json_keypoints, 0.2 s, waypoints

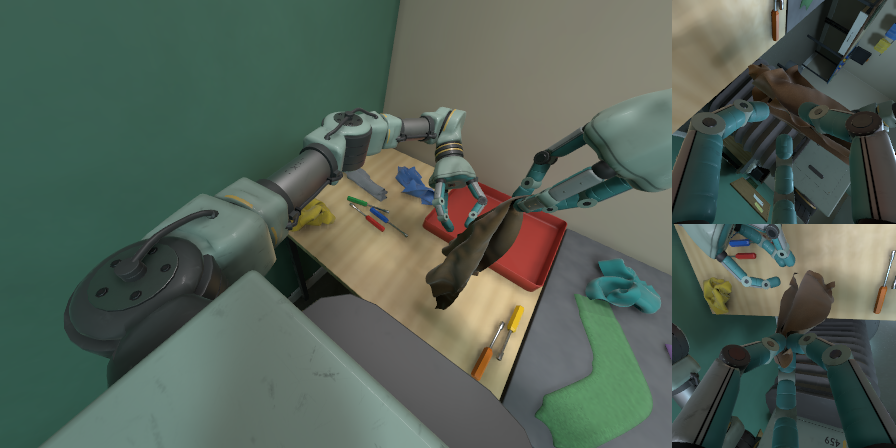R 434 -12 370, 3 37 -93, -66 -69 -30, 2, tips 0 -6 148, 7 7 148, -7 8 147. L 497 49 208, -68 -55 -48, 36 -82 45, 33, tips 0 24 146, 21 -13 147, -22 -12 147. Base. Camera 86 49 591, 49 41 -77, 64 -77 0
{"right": {"points": [430.2, -56.7, 481.3, 440.7, -4.5, 373.3, 426.5, -19.6, 366.8], "thumb": [0.0, -6.2, 148.1], "index": [7.1, 7.0, 148.0], "middle": [-7.1, 7.7, 146.9]}, "left": {"points": [578.5, 115.1, 266.1, 506.5, 26.7, 220.2, 487.5, 70.5, 196.5], "thumb": [0.0, 24.4, 146.3], "index": [21.3, -12.5, 146.7], "middle": [-21.6, -12.4, 146.9]}, "base": [0.0, 0.0, 0.000]}

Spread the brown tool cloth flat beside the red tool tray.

{"right": {"points": [430.2, -57.0, 481.4, 440.2, -5.4, 373.0, 427.1, -19.3, 367.1], "thumb": [0.0, 8.1, 140.3], "index": [-7.7, -4.9, 138.2], "middle": [5.6, -3.2, 138.1]}, "left": {"points": [589.9, 98.7, 268.2, 506.1, 22.8, 220.2, 494.4, 68.4, 197.2], "thumb": [0.0, 24.5, 146.3], "index": [20.9, -12.1, 146.7], "middle": [-20.7, -12.1, 146.9]}, "base": [0.1, 0.1, 0.000]}
